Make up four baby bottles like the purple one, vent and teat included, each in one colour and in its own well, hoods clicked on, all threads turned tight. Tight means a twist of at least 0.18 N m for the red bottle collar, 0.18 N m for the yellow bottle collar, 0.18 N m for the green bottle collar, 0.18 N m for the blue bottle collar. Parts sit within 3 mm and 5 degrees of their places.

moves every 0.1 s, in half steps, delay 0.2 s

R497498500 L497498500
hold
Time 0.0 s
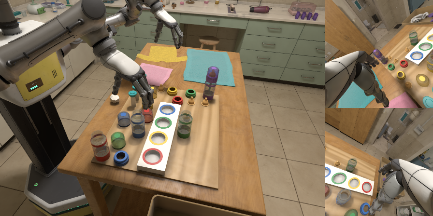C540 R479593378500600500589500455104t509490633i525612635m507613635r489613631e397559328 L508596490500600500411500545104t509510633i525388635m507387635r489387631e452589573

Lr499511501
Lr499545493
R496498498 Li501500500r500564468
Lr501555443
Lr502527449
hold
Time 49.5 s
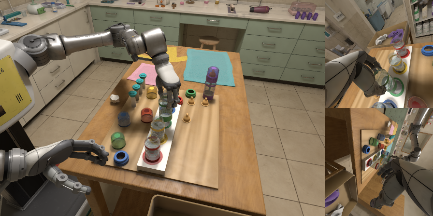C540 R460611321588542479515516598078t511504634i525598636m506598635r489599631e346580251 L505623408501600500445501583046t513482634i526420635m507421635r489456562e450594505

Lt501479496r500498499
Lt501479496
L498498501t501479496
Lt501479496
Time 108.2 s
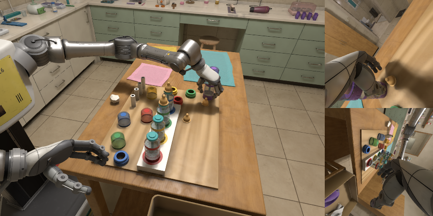C540 R460611321588542479515516598078t511504634i525598636m506598635r489599631e346580251 L558640449511597522411500545049t513482634i526417635m506416635r489457571e455604493

hold
L497514500t500498500i500501500m500501500
L497532500t501495500i500504500m500504500
L497542500
L497538500t501495500i500504500m500504500
L496530501t501496500i500504500m500504500
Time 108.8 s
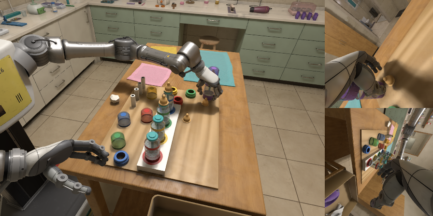C540 R460611321588542479515516598078t511504634i525598636m506598635r489599631e346580251 L558644449511597522411500545045t514479634i526419635m506418635r489457571e454607493

L496518501t501496500i500504500m500504500
L497508500t501496500i500504500m500504500
L497502500t501496500i500504500m500504500
Lt501496500i500504500m500504500
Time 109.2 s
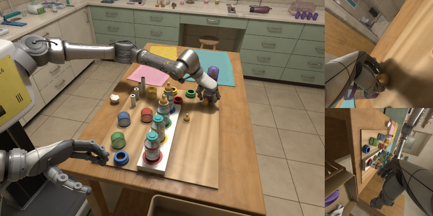C540 R461611321588542479515516598078t511504634i525598636m506598635r489599631e346580251 L558651449511597522411500545035t514474634i526424635m506423635r489457571e454610494

Lt501496500i500504500m500504500
L498496501t501496500i500504500m500504500
Lt501496500i500504500m500504500
Li500504500m500504500
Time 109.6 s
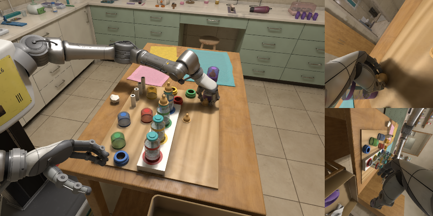C540 R461611321588542479515516598078t511504634i525598636m506598635r489599631e346580251 L558651449511597522411500545025t515470634i526429635m506428635r489457571e454610494

L497494500t500501500i499499500m500504500e502494496
L497470500m500504500e505480496
L497442500m500504500
L497412500t501495499i500502500m501500500
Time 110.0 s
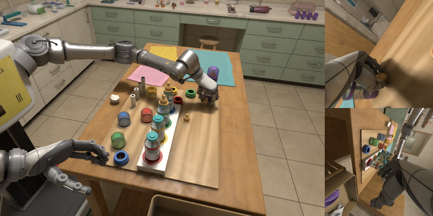C540 R461611321588542479515516598078t511504634i525598636m506598635r489599631e346580251 L558650449511597522411500545022t515470634i526430635m506433635r489457571e454608494

L497396500t501490498i500505499m500501499r500500498
L493390495t501491498i500504499m500500499r500500497
L485396486500502500500m500503498r500500497
L464424465500516500500t500493498i499504499m500504498r500500497
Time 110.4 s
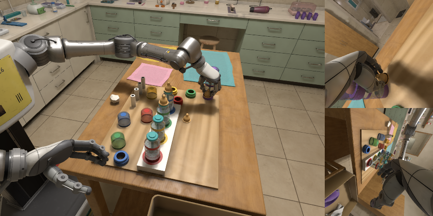C540 R460611321588542479515516598078t511504634i525598636m506598635r489599631e346580251 L558631449511597522411500545020t516468634i526430635m507433635r489456570e456599493

L443452443500530500500t500492498i499505499r500500497
L430472431500536500500t500492498r500500497e492490518
L424478423500538500500t501491498i499506499m500505499r500500497
L422482422500538503500t501489497m500505498r500499497
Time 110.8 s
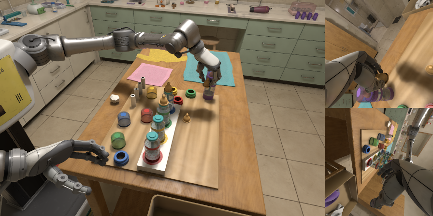C540 R461611321588542479515516598078t511504634i525598636m506598635r489599631e346580251 L550617440514597520418500557019t516467634i525431635m507433635r489456566e455594496

L421484420500538503500t501489497r500499497
L422484419498538501500t501488497i500506498m499506498r500499497
L422482419498540501500t501488497r500499498
L422482422500540503500t501489497
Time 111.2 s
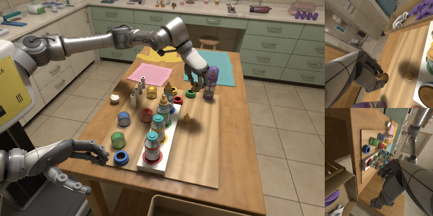C540 R460611321588542479515516598078t511504634i525598636m506598635r489599631e346580251 L534613423520597516437500577017t516466634i525432635m507434635r489455563e454593497

L422482422500538503500t500489497m500505498r500498499
L422486419498538501500t500489497
L422492419498540501500t500489497
L424502420498538501500t500489497
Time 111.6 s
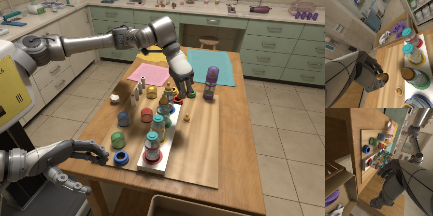C540 R460611321588542479515516598078t511504634i525598636m506598635r489599631e346580251 L518610406523597510461500592016t516466634i526432635m506435635r489454561e456593493

L426510424498536501500t500489497e513510465
L441518440500530503500t500489497e511510470
L459520461500520503500t500489497i499506499
L480516483498510501500t500489497m500505498
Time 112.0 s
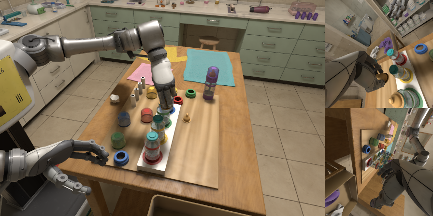C540 R461611321588542479515516598078t511504634i525598636m506598635r489599631e346580251 L503610389525597503487500599016t516466634i526432635m507435635r489453560e458594487

Lt500489497
Lt500489497
Lt500489497
L498498501498500501500t500489497
